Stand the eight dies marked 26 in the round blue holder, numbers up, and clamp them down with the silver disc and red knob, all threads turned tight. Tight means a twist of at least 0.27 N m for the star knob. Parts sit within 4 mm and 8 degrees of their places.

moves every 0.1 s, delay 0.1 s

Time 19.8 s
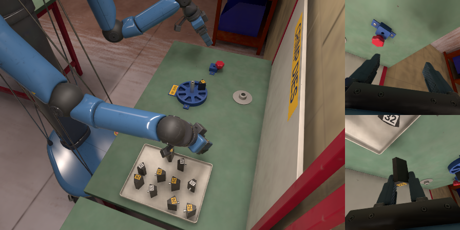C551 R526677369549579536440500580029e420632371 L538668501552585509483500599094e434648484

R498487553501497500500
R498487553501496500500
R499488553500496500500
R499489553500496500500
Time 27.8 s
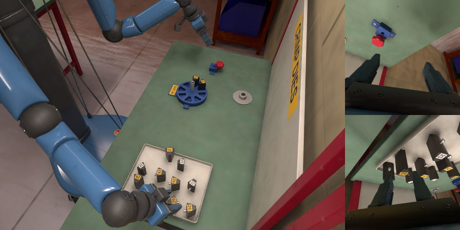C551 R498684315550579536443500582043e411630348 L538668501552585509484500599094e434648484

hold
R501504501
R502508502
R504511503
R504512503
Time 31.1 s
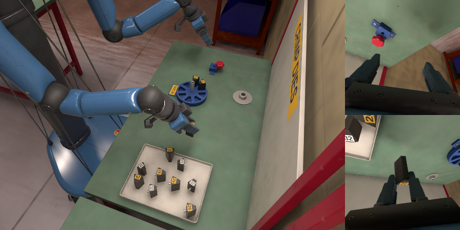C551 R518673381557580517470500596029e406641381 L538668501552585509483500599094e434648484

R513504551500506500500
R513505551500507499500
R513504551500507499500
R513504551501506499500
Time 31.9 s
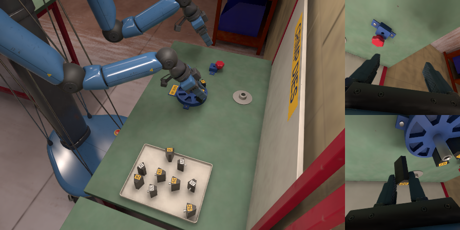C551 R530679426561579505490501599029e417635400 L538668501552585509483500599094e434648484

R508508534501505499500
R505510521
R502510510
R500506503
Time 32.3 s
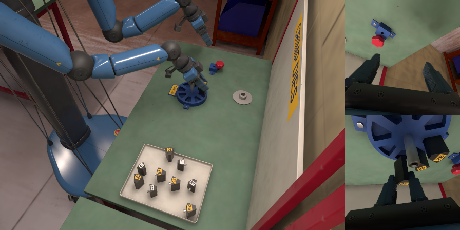C551 R532684436562579503494500600029e422630406 L538668502552585509484500599094e434648484

hold
hold
hold
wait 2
R499500499
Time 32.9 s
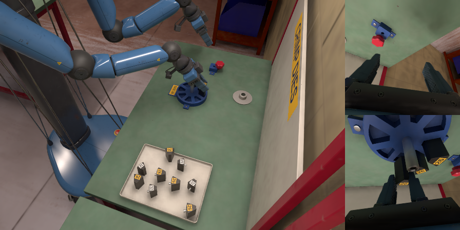C551 R532684436562579503494500600029e422630406 L538668501552585509484500599094e434648484

R500502499500501500500
R500504500
R500504500500500500500
R500504500
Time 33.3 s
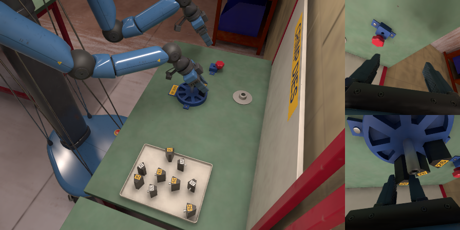C551 R532686436561579503495500600029e422630406 L538668501552585509484500599094e434648484

R500504500
R499505500
R499504500
R499503500
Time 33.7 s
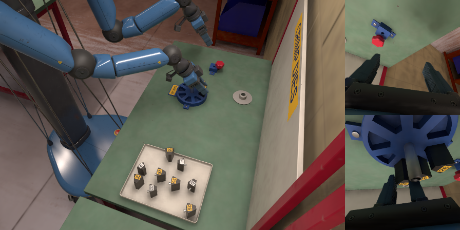C551 R533689436561579503495500600029e423629406 L538668501552585509484500599094e434648484

R500503500500500500510
R500501500500500500505
hold
hold
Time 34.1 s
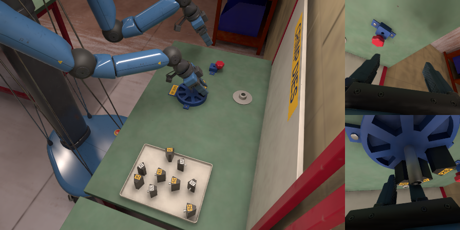C551 R533690436561579503495500600029e423629406 L538668501552585509484500599094e434648484

hold
hold
hold
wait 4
R496489500
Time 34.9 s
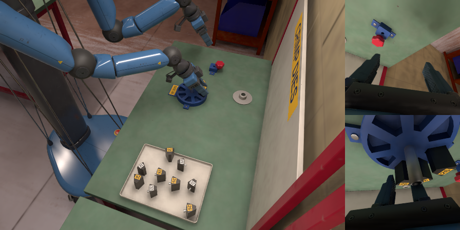C551 R533690436561579503495500600034e423629406 L538668501552585509484500599094e434648484

R492479499
R489477493
R486479485500500500510
R481483472
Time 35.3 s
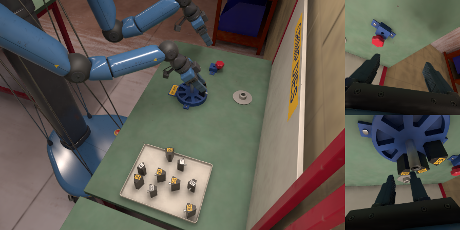C551 R528680433561579503495500600034e417634403 L538668501552585509484500599094e434648484

R477489461
R476495454
R477498452500501500500
R477500452
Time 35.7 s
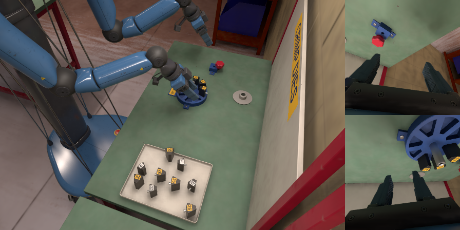C551 R518677414561579503495500600044e404642394 L538668501552585509484500599094e434648484

R478502453
R478503453
R478503452
R478504452499501500500
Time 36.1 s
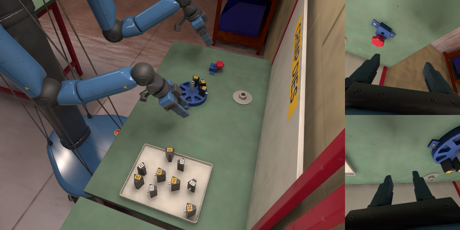C551 R508678393561579503495500600044e393646387 L538668501552585509484500599094e434648484

R478504453
R478504453
R479504453500501500500
R481505458
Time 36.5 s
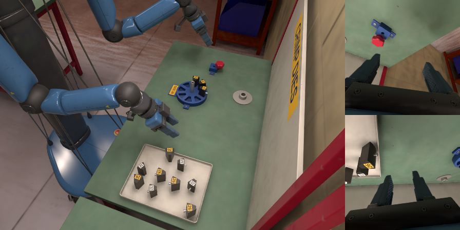C551 R498680372562579502496500600044e385648384 L538668501552585509484500599094e434648484

R484506465
R490507474
R494507483
R497505492
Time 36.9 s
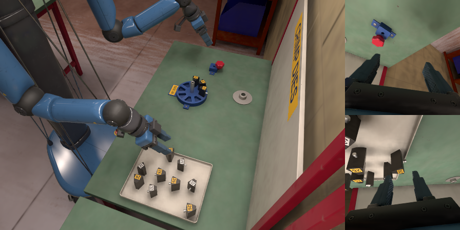C551 R493683360562579502497500600044e382648382 L538668501552585509484500599094e434648484

hold
hold
R500499500
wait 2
R502504500
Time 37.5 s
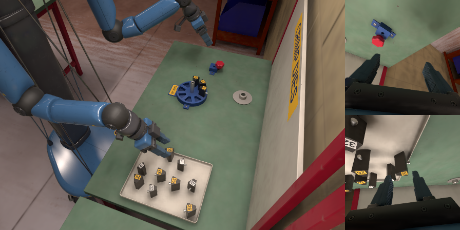C551 R493683360561579502497500600044e382648382 L538668501552585509484500599094e434648484

R504510500
R505514500
R505514500
R504511500
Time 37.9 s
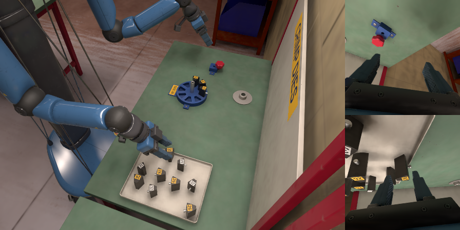C551 R495689360561579502497500600044e383648382 L538668501552585509484500599094e434648484

R503508500
hold
R500501500
hold
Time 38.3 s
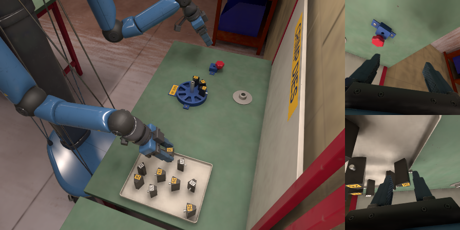C551 R496691360561579502497500600044e384648382 L538668501552585509484500599094e434648484

R500500500500500500460
R500500500500500500460
R500500500500500500460
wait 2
R500499500500500500468
hold
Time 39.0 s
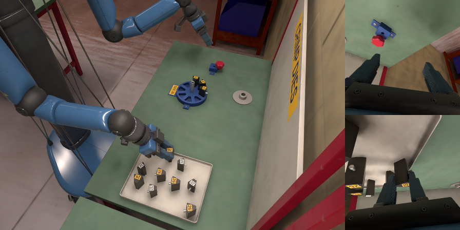C551 R496691360561579502497500600029e384648382 L538668501552585509484500599094e434648484

hold
R500494501
R500485501
R501478507500499499500
R503475519500497500500
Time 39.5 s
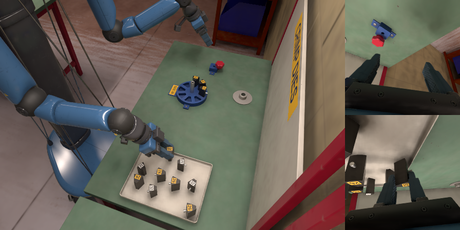C551 R496687360561579502497500600029e384648382 L538668501552585509484500599094e434648484

R506477532500496500500
R509479543500495500500
R510482549500494500500
R511483551500493500500
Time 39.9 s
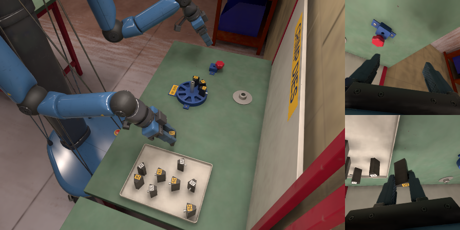C551 R499678375561579506490500600029e386647384 L538668501552585509483500599094e434648484

R510485551500493500500
R510486551500493500500
R510486551501493500500
R510487552501494500500
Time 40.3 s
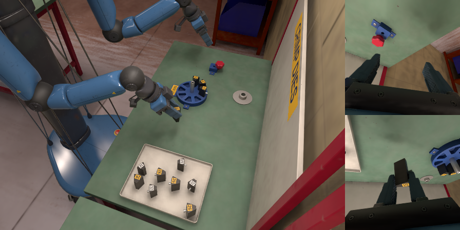C551 R504671401559580513479500598029e393646388 L538668501552585509483500599094e434648484

R510487551500494500500
R510487551500493500500
R510489552501493500500
R510492552501494499500
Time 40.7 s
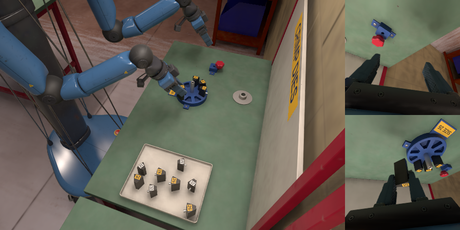C551 R508667421558580518470500596029e401643394 L538668501552585509483500599094e434648484

R509497550500494499500
R509502546500494499500
R508509539501494499500
R506517531501495499500
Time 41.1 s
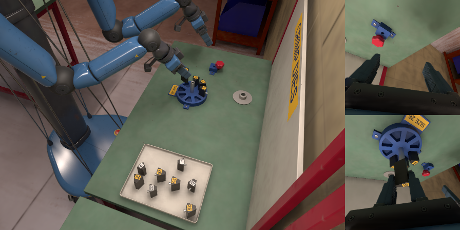C551 R513667442557579523462500593029e407639401 L538668501552585509483500599094e434648484

R504525522500496499500
R502530515
R501530508501499500500
R500523502501499500500
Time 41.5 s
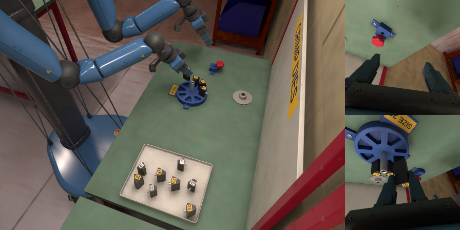C551 R514679452556579526458500591029e409638404 L538668501552585509484500599094e434648484

R500514499
hold
R499500499
hold
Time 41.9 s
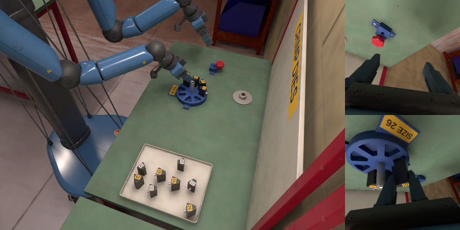C551 R514685452556579527457500590029e409638404 L538668501552585509484500599094e434648484

hold
R500500499
R500502499
R500504500
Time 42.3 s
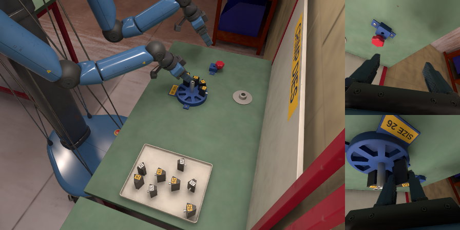C551 R515686452555579527457500590029e409638403 L538668501552585509484500599094e434648484

R500504500
R499504500
R499504500
R500505500
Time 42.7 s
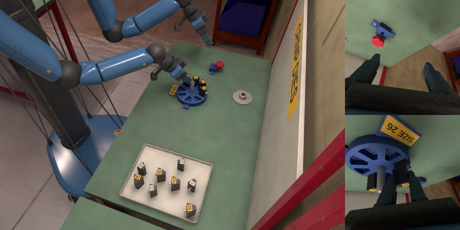C551 R514688452555579527457500590029e409638404 L538668501552585509484500599094e434648484

R500504500
R500503500
R500503500499500500510
R500500500499500500508
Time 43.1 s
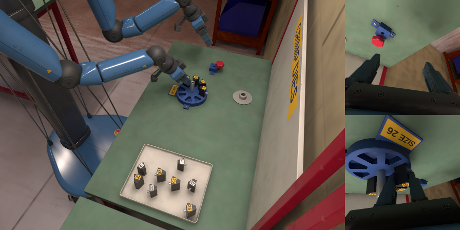C551 R515690452555579526457500590029e409638404 L538668501552585509484500599094e434648484

hold
hold
hold
hold
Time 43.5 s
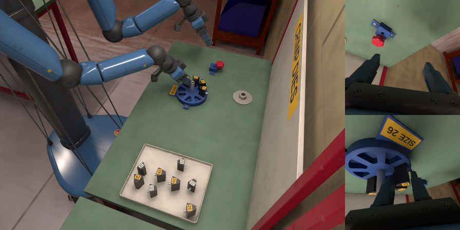C551 R515690452555579526457501590037e409638404 L538668501552585509484500599094e434648484

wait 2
R496490498
R492480496
R489476489500501500500
R486478480500503501506
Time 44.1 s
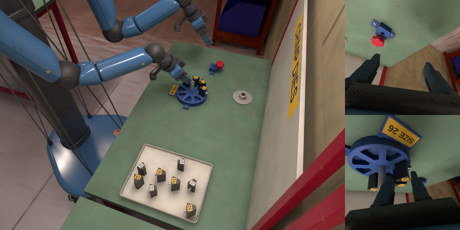C551 R512684450556579526457501590037e406640402 L538668501552585509484500599094e434648484

R483483468500506502500
R481488457500508502500
R480494452500509502500
R480498450500510502500
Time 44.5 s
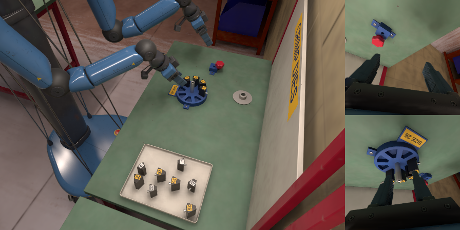C551 R505677435556580521466500594043e397644395 L538668501552585509484500599094e434648484

R480500449500510502500
R480502449500510502500
R480503449499510502500
R481503448499510502500
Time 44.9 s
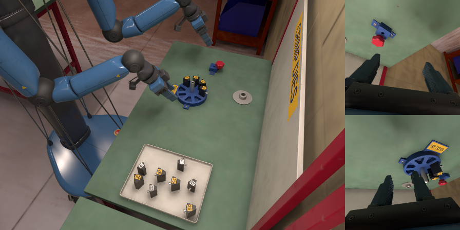C551 R496677413556582513480498598043e386647389 L538668501552585509484500599094e434648484

R481503448499510501500
R481503449499510501500
R480503449500510501500
R480502449500510501500
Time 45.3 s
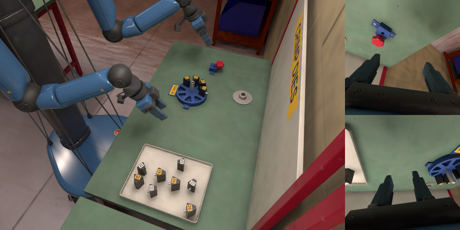C551 R488679390556583504495499600043e376649386 L538668501552585509484500599094e434648484

R481502449499510500500
R481503449499510500500
R480503449499510500500
R481503449499510500500
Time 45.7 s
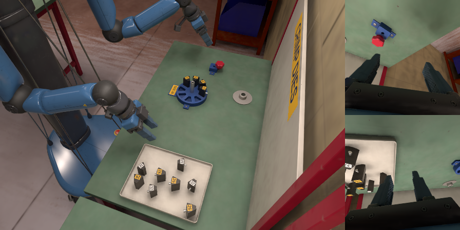C551 R479680368555583496509499600043e370649386 L538668501552585509484500599094e434648484

R481503449499510499500
R482503449499510499500
R484505454499509499500
R487506461499507499500
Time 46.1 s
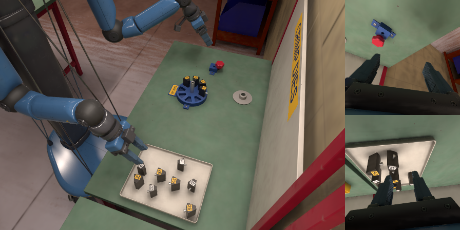C551 R471681346555582487524499597043e368649387 L538668501552585509484500599094e434648484

R491506472499505500500
R495506482499504500500
R498504491
hold
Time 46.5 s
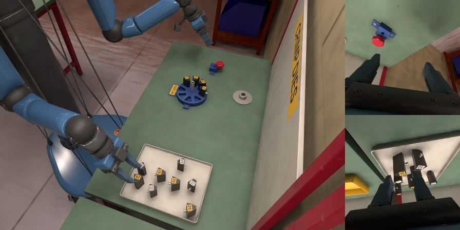C551 R467684335555582483531500595043e369649387 L538668501552585509484500599094e434648484

hold
hold
R501504500
R503509500500501500500
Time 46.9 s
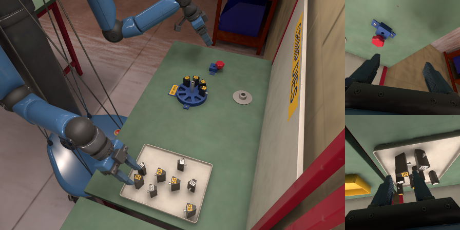C551 R468685334554582482531500595043e369649387 L538668501552585509484500599094e434648484

R504513499
R504513498500501500500
R503511499
R503508500
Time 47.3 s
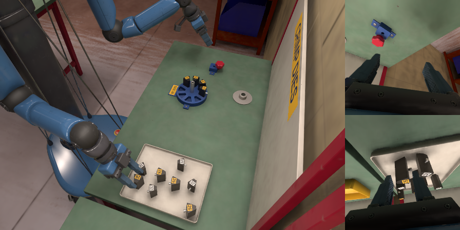C551 R469690334554582482532500595043e370649386 L538668501552585509484500599094e434648484

hold
R500501500
hold
R500500500500500500460
R500499500500500500460
R500499500500500500460
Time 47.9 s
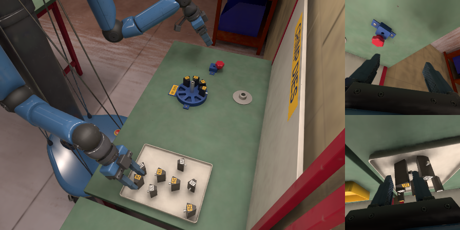C551 R470691334554582482532500595043e370649386 L538668501552585509484500599094e434648484

hold
R500500500500500500461
hold
R500494500
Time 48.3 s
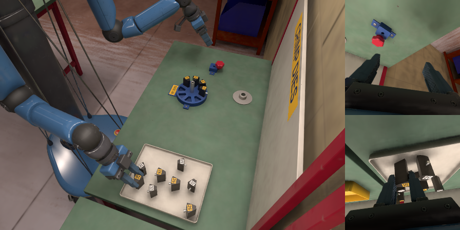C551 R470691334554582482532500595029e370649386 L538668501552585509484500599094e434648484

R500484500
R502473505500498500500
R504466513500494502500
R508469523499490504500
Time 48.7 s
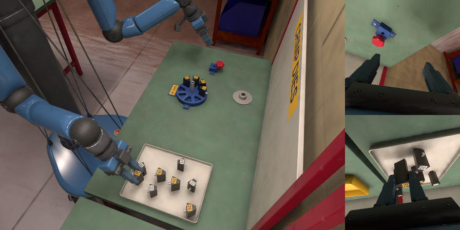C551 R471680338553583485526501596029e371649385 L538668501552585509484500599094e434648484

R512476533499486505500
R514484540500483506500
R516490544500482505500
R516495546500482505500
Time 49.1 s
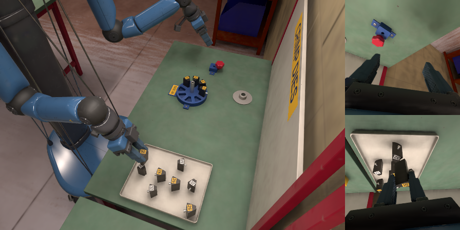C551 R476674353549587495505503600029e377649383 L538668501552585509483500599094e434648484

R516499547500482504500
R516501546501482503500
R516501546501481503500
R516502546501481503500
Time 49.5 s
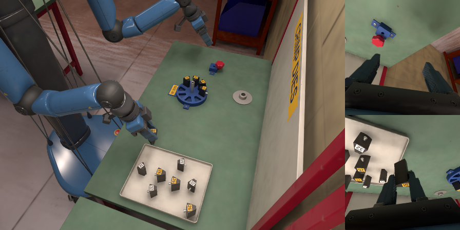C551 R484675376542590510474502596029e384648383 L538668501552585509484500599094e434648484

R516502546502481502500
R516502546502481501500
R515502546502481500500
R515502546502482500500
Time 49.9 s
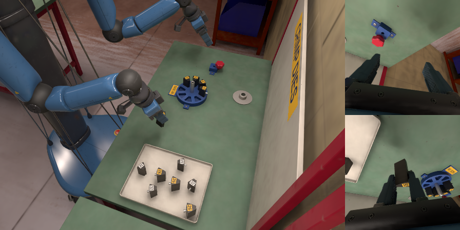C551 R490676394536591521450499587029e392646385 L538668501552585509483500599094e434648484

R516501545503482499500
R516501545503482499500
R515501545503482498500
R515502545504482497500
